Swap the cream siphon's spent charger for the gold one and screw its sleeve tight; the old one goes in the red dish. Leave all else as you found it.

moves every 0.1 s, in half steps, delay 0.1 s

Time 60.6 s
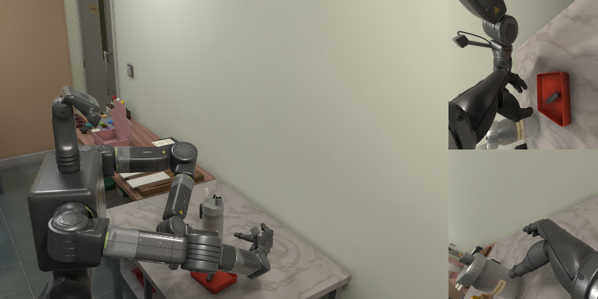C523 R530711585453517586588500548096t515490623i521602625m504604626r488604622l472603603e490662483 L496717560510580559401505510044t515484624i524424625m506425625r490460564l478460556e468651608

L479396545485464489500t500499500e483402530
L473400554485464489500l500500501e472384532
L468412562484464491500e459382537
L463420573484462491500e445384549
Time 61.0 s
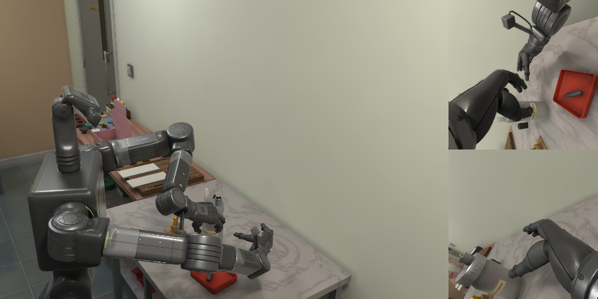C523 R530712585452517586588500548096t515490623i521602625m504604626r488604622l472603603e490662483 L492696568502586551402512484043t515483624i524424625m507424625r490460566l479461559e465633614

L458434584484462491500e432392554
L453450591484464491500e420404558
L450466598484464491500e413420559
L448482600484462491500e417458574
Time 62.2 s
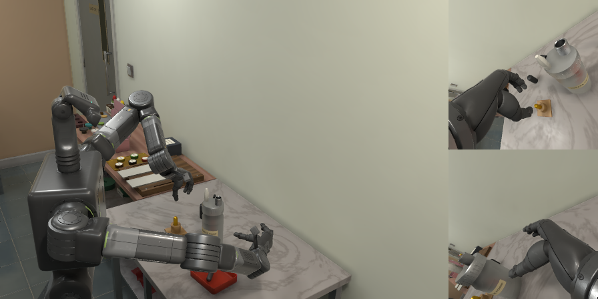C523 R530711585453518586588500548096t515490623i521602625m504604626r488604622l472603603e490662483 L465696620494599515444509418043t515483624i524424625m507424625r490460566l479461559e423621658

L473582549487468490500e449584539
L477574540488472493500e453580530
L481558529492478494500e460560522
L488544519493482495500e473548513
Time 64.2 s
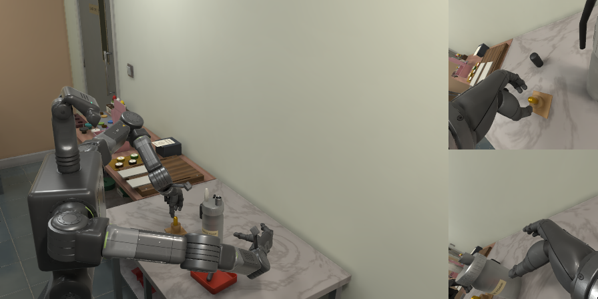C523 R530711585453518586588500548096t515490623i521602625m504604626r488604622l472603603e490662483 L458722633500600500473500404037t515479624i524427625m506427625r490460566l479461559e409645668

L497532497t500496500i500504500
L498524499t500496500i500504500m500504500
L499512497t500495500i500504500m500505500
L499504497t500495500i500504500
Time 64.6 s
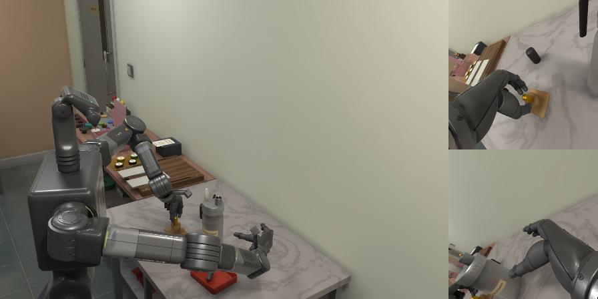C523 R530711585453518586588500548096t515490623i521602625m504604626r488604622l472603603e490662483 L458730633500600500473500404027t515475625i524431625m506432625r490460566l479461559e411649667

L499500497t500495500i500504500m500505500
Lt500495500i500504500m500505500
Lt500495500i500504500m500505500
Lt500495500i500504500m500505500
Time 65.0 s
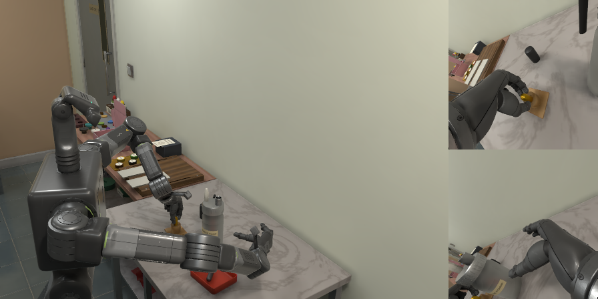C523 R530711585453518586588500548096t515490623i521602625m504604626r488604622l472603603e490662483 L458731633500600500473500404015t515468625i524437625m506439625r490460566l479461559e411649667

Lt500500499i500504500m500499500
Lt500501499i500504500
Lt500496499i500499500m500502499
L499494497t500490498i500501499m500505498r500500499
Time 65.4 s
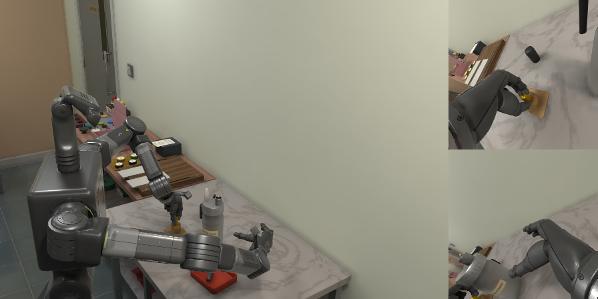C523 R530711585453518586588500548096t515490623i521602625m504604626r488604622l472603603e490662483 L458731633500600500473500404014t515469624i524440625m507439626r490460566l479461559e411649667

L499480497t501489498m500506499r500500497l501500497
L499460497t500490498i499504499
L499434497500504500500i499505499m499506498r500500497
L499412497500512500500t500491497r500500497l501500498
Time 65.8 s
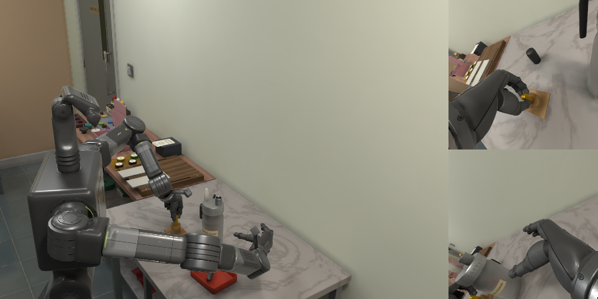C523 R530711585453518586588500548096t515490623i521602625m504604626r488604622l472603603e490662483 L458726633500600500473500404011t516466625i524439625m507440626r490460563l479461557e408647668

L505400498500522500500m499506497l500500498
L511400500500532500500t501489496m500507497r500500497l500500498
L523402501500538500500t501488496i499505498r500500497l500500498
L532406500500540500500l500499498e462480502
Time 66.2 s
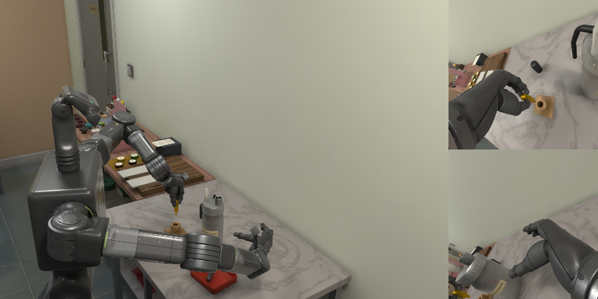C523 R530711585453518586588500548096t515490623i521602625m504604626r488604622l472603603e490662483 L459709633500600500460500408010t516466624i524440625m506440626r490460560l479461555e400644669

L546410500502540501500r500499498l500499498e480478502
L553416498502538501500t500487496i499506498r500499498e496476498
L563424494500538500500e507476499
L571430491500540500500m499507497r499499499l500499499
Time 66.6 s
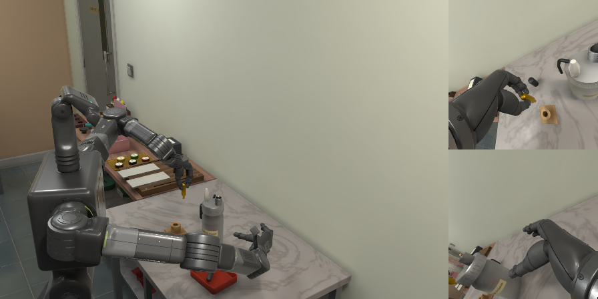C523 R530712585452518586588500548096t515490623i521602625m504604626r488604622l472603603e490662483 L468691634499600500437500423010t516466624i524440625m506440626r490459558l479460552e396640670

L578440485501540498500
L581448477501538498500
L580458464501538498500r500498499l500499499
L579466451500540500500
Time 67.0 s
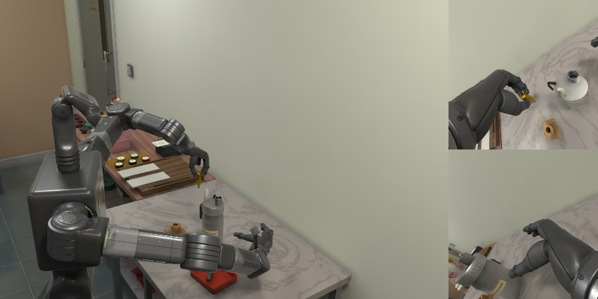C523 R530711585453518586588500548096t515490623i521602625m504604626r488604622l472603603e490662483 L483679631500600500418500443010t515465624i524440625m506440625r490459557l478459551e402634668

L568476435500540500500e559472479
L556484424499538497500e558474474
L535492421499534497500
L519496428500528500500
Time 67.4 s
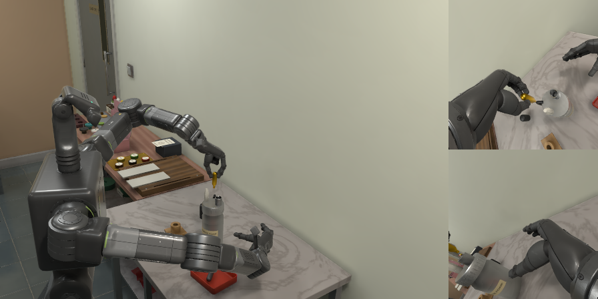C523 R530712585453518586588500548096t515490623i521602625m504604626r488604622l472603603e490662483 L498674620499600500406500467010t515465624i524440625m506440625r490457556l478458551e415628664

L507498447500520500500
L501498466499512497500
L497500481499506497500
L498498490
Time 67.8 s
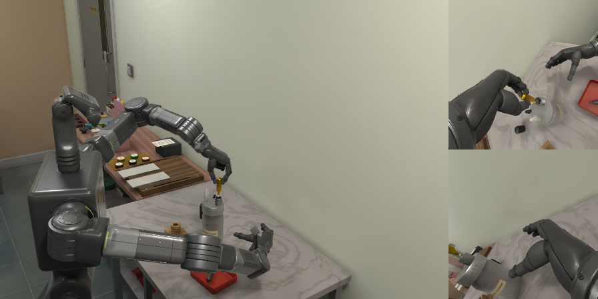C523 R530711585453518586588500548096t515490623i521602625m504604626r488604622l472603603e490662483 L501674608500600500402500483010t515465624i524440625m506440625r490457556l478458551e421627661

L498498495500502500500
hold
hold
L499510497t500489497
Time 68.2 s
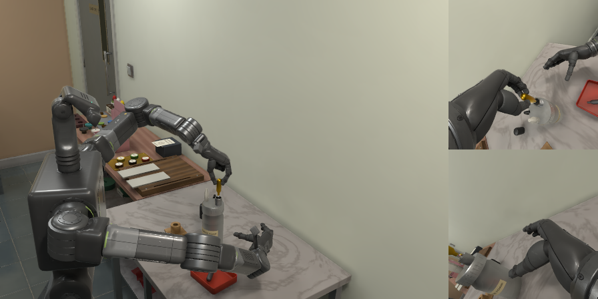C523 R530711585453518586588500548096t515490623i521602625m504604626r488604622l472603603e490662483 L501674608500600500401500484010t515465624i524440625m506440625r490457556l478458551e421627661

L499526497t500491498i499505499
L497536497t500492498i499504499m500506497
L496536498i499503499
L498528499t500492498m500504498l501500501e502506501
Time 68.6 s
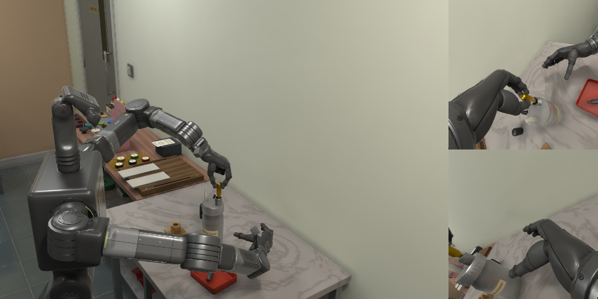C523 R530711585453518586588500548096t515490623i521602625m504604626r488604622l472603603e490662483 L501678607500600500401500484010t515466625i524440625m506441625r490457556l478458551e421629661

L499522497r500500501
Lt500493498l501501501
L497504497i500502499r500501501l500501501
Lr500501501
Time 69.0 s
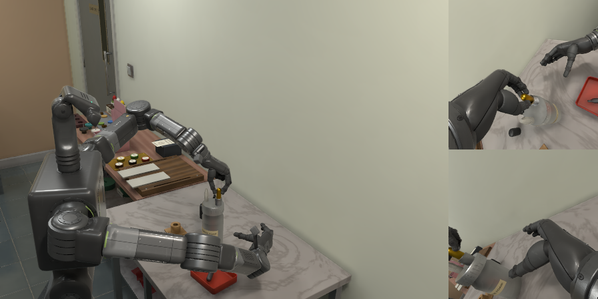C523 R530711585453518586588500548096t515490623i521602625m504604626r488604622l472603603e490662483 L501683608500600500401500484011t515467625i523440625m506441625r490457557l479458551e422630661

Ll500500501
Lr500500501
Rt500498500i500504499m500502500r500503500l500501499 L499496497500498500500t500497499i500501500m500502499
Lt500501500i499500500m500501500r500500499
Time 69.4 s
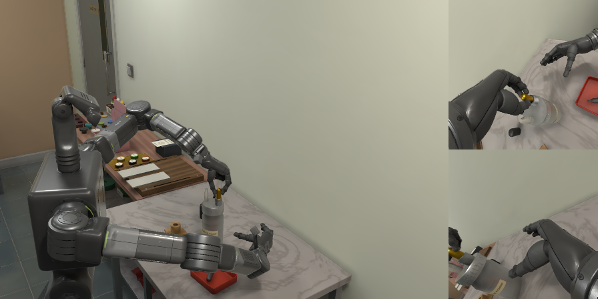C523 R530711585453518586588500548096t515490623i521602625m504604626r488604622l472603603e490662483 L501684608500600500401500484011t515466625i524440625m506441625r490458558l478459552e422630661

Rr500502500 L499496497500498500500i500499500m500499500r500500499l500500499
L497496497500500500500t500501500i500498500m500498500
L497484497500502500500t500502500i500497500m500497500
L497464497t500503500i500497500m500497500
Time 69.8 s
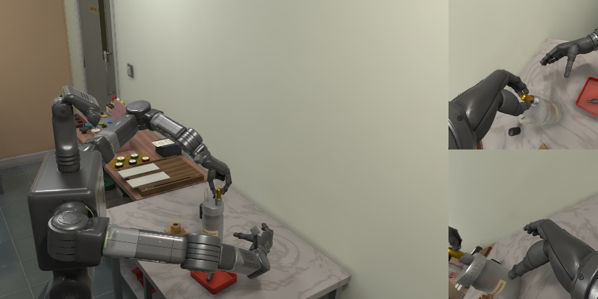C523 R530711585453518586588500548096t515488623i521606624m504606626r487607622l473601604e490662483 L501683608500600500402500483014t515468625i524438625m506439625r490458557l478459552e422630661

L496440505502498501500t500509500i500491500m500492500r500501502l501502502
L493420517500492500500t500513500i500486501m500487500r500501504l501502503
L488432540500486500500t500516500i500482501m500483500l501501505
L478478569500484500500t500514499i500486500m500486500l500500504e450506520
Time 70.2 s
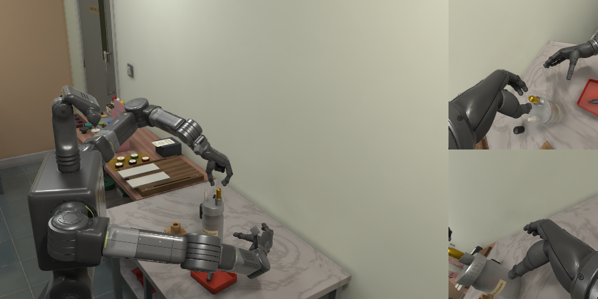C523 R530711585452518586588500548096t515488623i521606624m504606626r487607622l473601604e490662483 L500673609500600500402500481031t515476625i524429625m506431625r490459559l478461553e420627661

L472526588502482501500i500494500r500500502l500501503e441526527
L471554590500482500500r500500502l500501502e441540527
R487498499500504500500 L474568582500482500500t500501500r500500502l500500502e447544523
R471502497500512500500 L475576576500482500500r500500502l501500502e451544519
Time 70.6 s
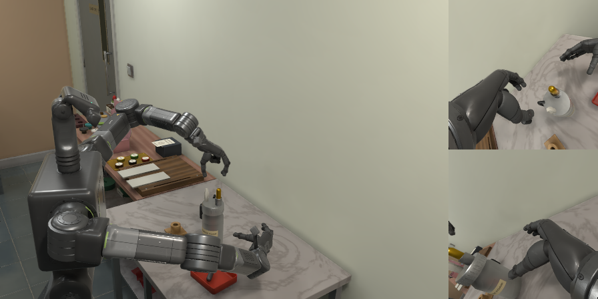C523 R530711585453518586588500548096t515488623i521606624m504606626r487607622l473601604e490662483 L496675625500600500405500470057t515489624i524417626m506417625r490459562l478462558e409631666

R455504494502518501500e494536432 L478570562502484501500r500500502e461536516
R450502494503520499500 L482558549503486499500r500500502e468526508
R448504496500522500500 L485550541503488499500
R451500497500520500500e453606437 L488544538500490500500r500501501
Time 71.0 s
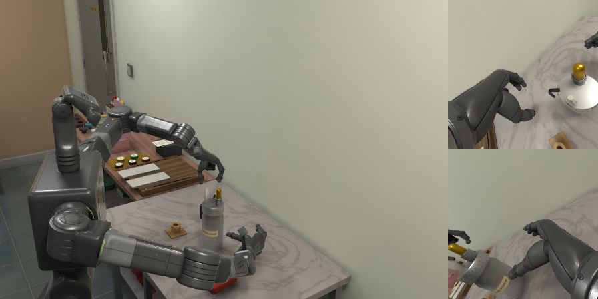C523 R523712585462517591592500538096t515488623i521606624m504606626r487607622l473601604e488669472 L492689639500600500409500459057t515490624i524417626m506417625r490459565l479462560e401639669

R458500496501514498500e457586458 L489538532500492500500
R468498498501510498500 L493530523500494500500
R472496499501510498500e495508491 L492526518500494500500
R473498497501510498500e509480499 L495522517500494500500
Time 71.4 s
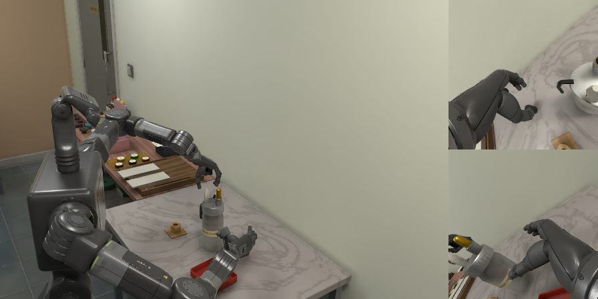C523 R516713585472517595596500528096t515488623i521606624m504606626r487607622l473601604e481685462 L490698646500600500411500454057t515490624i524417626m506417625r490460566l479462560e397642670

R474502496501512498500e514472504 L493522517501494498500
R476500496500512500500 L493522517
R464502498500514500500 L490536524500494500500
R442502498500522500500e512482518 L485560541500488500500
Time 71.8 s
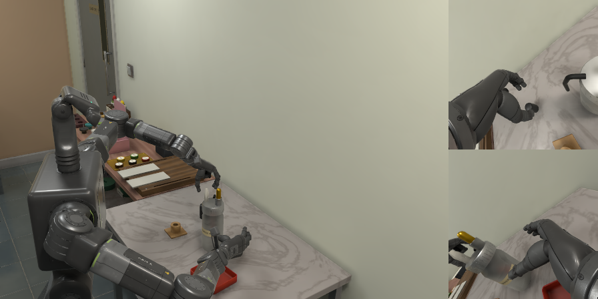C523 R510713585481517597598500519096t515488623i521606624m504606626r487607622l473601604e483680462 L489704650500600500413500450057t515490624i524417626m506417625r490460566l479462560e395644670

R429506499500528500500e513484531 L484576550502484501500
R432506498500528500500e512488540 L484576550502484501500
R445504497500522500500e506496537 L486560538500488500500
R463502495500516500500e505498530 L490540524501492498500
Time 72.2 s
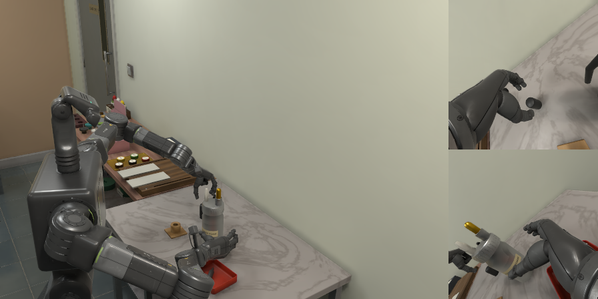C523 R500715585497517598600500503096t515488623i521606624m504606626r487607622l473601604e485678467 L486717659500600500418500443057t515490624i524417626m506417625r490460566l479462560e394646670

R477500497500510500500e502500520 L495522513501494498500
Re501500513
L498500499
R498498499
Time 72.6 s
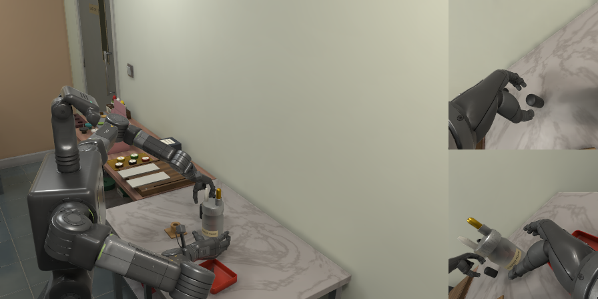C523 R495715584505518598600500495096t515488623i521606624m504606626r487607622l473601604e485677471 L485723663500600500421500439057t515490624i524417626m506417625r490460566l479462560e394647670

hold
hold
hold
R499506519 L499510497t500495500i500504500m500505500
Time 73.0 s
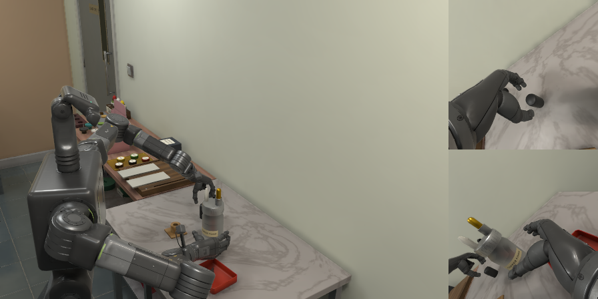C523 R495715585505518598600500495096t515488623i521606624m504606626r487607622l473601604e485677471 L485723663500600500421500439057t515490624i524417626m506417625r490460566l479462560e394647670

R499514543 L499526497
R500520574 L498540499t500495500i500504500m500505500
R504522588 L500542500t500499500i500501500m500501500
R502520588 L499536497t500495499i500503499m500503499r500500498l500499498
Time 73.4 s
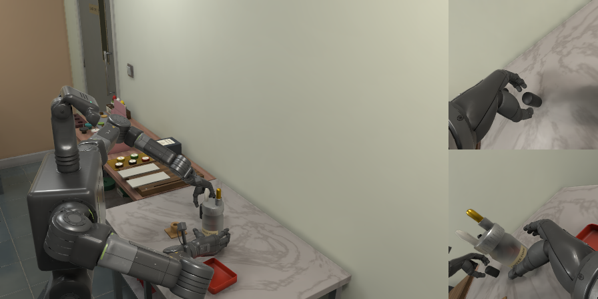C523 R495719598505517598600500495096t515488623i521606624m504606626r487607622l473601604e484682484 L485730663500600500421500439047t515485624i523421626m506422625r490460566l479462560e396649670

R502514574 L499526497t500501500i500502500m500501500r499500500l500499500
R502506553 L497512497t500496500i500504500m500503500r500500499l500499499
R502504538 L498504495t500500501i500501500m501500500r500500501l500500501
R500502520 Lr500500501
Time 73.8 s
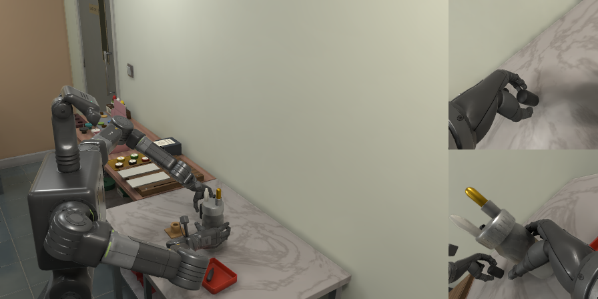C523 R496722610505517598600500495096t515488623i521606624m504606626r487607622l473601604e481684494 L485735663500600500421500439043t515483624i523424626m506424625r490460565l479461559e398650670

Lt500501500i500499500m500499500
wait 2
Rt500505501i500491501m500495499r500495500l499495503 L499498497t500495500i500505500m500505500
hold
Rt500506501i500492501r500495500l500495503 Lt500495500i500506500m500505500
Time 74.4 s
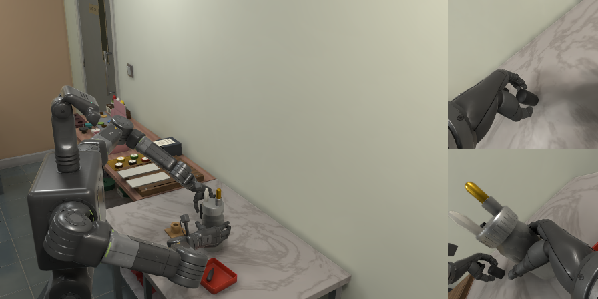C523 R496722612505518598600500495096t515489623i521604625m504605626r487606622l473600605e480684497 L485735663500600500421500439042t515482624i523425626m506424625r490460566l479461560e398650670

Rt500507500i500494500m500495500r500495500l500495502 Lt500496500i500506500m500505500
Rt500506500i500494500m500494500r500495500 Lt500496500i500506500m500505500
Rt500505500i500501500m500494500r500495500 Lt500496500i500506500m500505500
Rt500506500i500502500m500494500r500495500l500497501 Lt500499500i500502500m500501500
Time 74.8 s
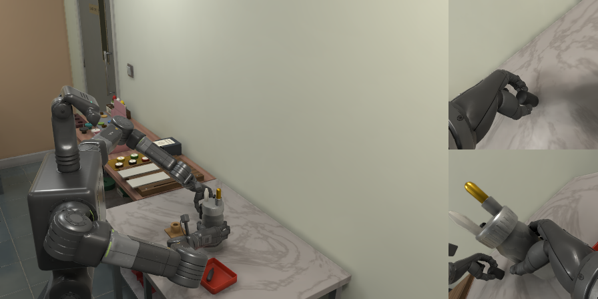C523 R496722612505518598600500495083t515498624i521594625m504598625r488599622l472593608e480684497 L485735663500600500421500439030t515477625i524432626m506431625r490460566l479461560e398650670

Rt500506500m500494500r500495500 Lt501489497i499505498m500504498r500500499l500500499
Rt500501500m500495500r500495500 Lt502477493i499510496m500509496r500500497l501500497
Rt500506500i500497500m500499500r500494500 Lt503471490i498514495m500512495
Rt501518500i500491501m500497500r500498500 Lr500500497
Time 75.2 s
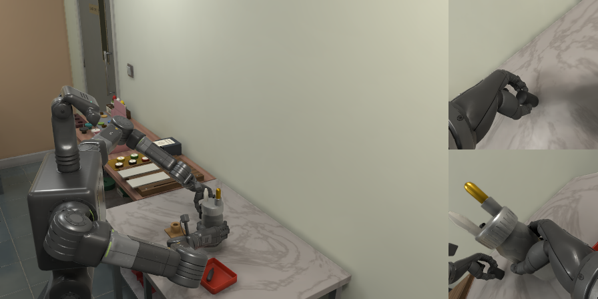C523 R496722612505518598600500495078t515501624i521596625m504592625r488593622l472591608e480684497 L485735663500600500421500439027t515475624i524433625m506432625r490460565l479461558e398650670

Rt501530499i499486501m500494500r500498500 Lt502473491i498515496m499513495r500500497l501500498
Rt501533498i499486501m500492500r500496500 Ll501500498
Rt501533497i500485500m500490500l500496501 Lr500500497l500500498
R501498498i500485500l500495502 Lr500500497l500500498
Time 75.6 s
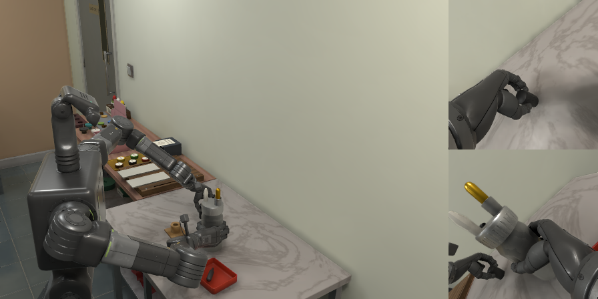C523 R495722612505518598600500495073t515503624i521592626m504592625r487593621l472592608e480684497 L485735663500600500421500439026t515474624i524434625m506432625r490460561l479461555e398650670

hold
Lt503473491r500499498l500499498
Rl501497501
hold
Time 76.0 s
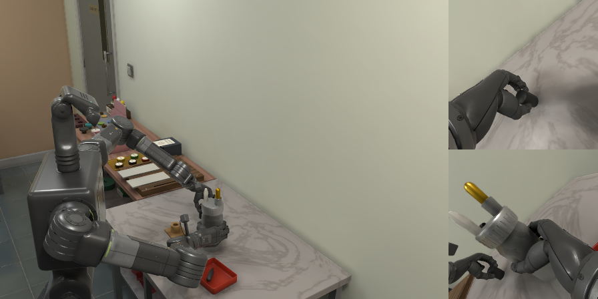C523 R496722612505518598600499495073t515503624i521591625m504592625r487593621l472591609e480684497 L485735663500600500421500439026t515474624i524434625m506433625r490460558l479460553e398650670

Lr500499499l500499499
L499486497
L499468497
L500440496500488500500r499499499l500499499
L501416492500470500500
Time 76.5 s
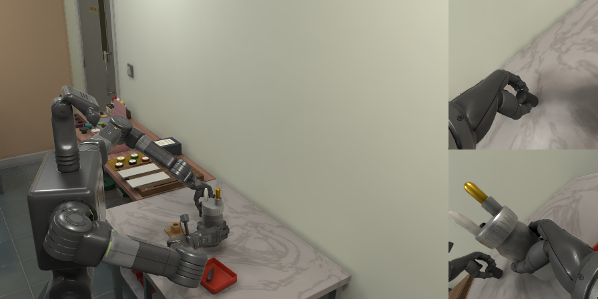C523 R496722612505518598600500495073t515503624i521591625m504592625r487593621l472591608e480684497 L485731663500600500421500439026t515474624i524434625m506433625r490459557l478459552e397649670

L504400484500452500500
L506394474502442501500r500499499e540470493
L508392464501438503500e558462490
L511394457499436502500e572456482
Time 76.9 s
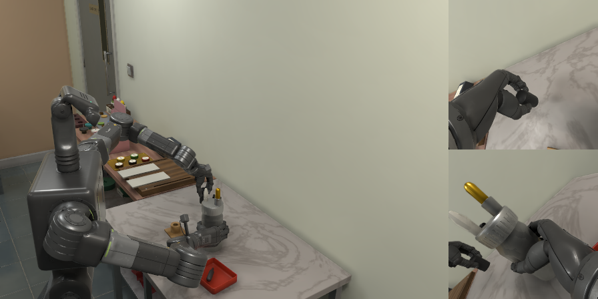C523 R495722612505518598600500495073t515503624i521591625m504592625r487593621l472591608e480684497 L486712660501600500446501416026t515474624i524434625m506433625r490458556l478458551e400646670

L513398453499436502500
L514402450502436501500
L516404442502436501500e588452461
L516406435499436502500e586434449
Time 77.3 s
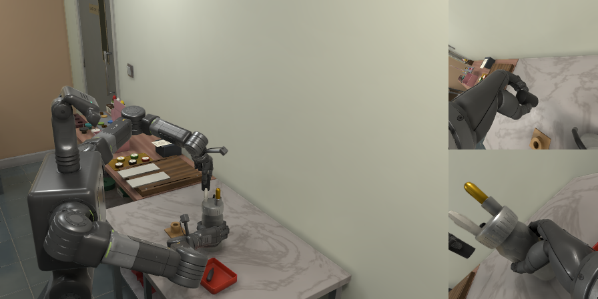C523 R496722612505518598600500495073t515503624i521591625m504592625r487593621l472591608e480684497 L489692651500600500486500401026t515474624i524434625m506433625r490457556l478458551e415637665

L518410432499436502500e580416438
L519414428502436501500e575408425
L520418422502436501500e568408414
L521426418500438500500e562414404
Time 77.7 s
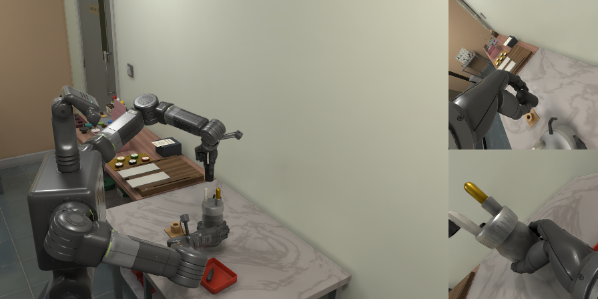C523 R496722612505518598600500495073t515503624i521591625m504592625r487593621l472591608e480684497 L492675637500600500531500405026t515474624i524434625m506433625r490457556l478458551e431622653

L524438412500438500500e558424396
L525454404500438500500e557438389
L524476406500442500500e554462397
L522500416500450500500e545488417
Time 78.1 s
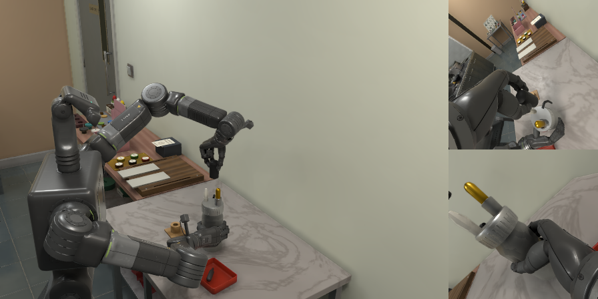C523 R496722612505518598600500495073t515503624i521591625m504592625r487593621l472591608e480684497 L497664620500600501568501427026t515474624i524434625m506433625r490457556l478458551e443606633

L515516437498462499500i497516495e536504444
L508518460498474499500e525510467
L502512479498484499500e513508484
L499506491e508504490
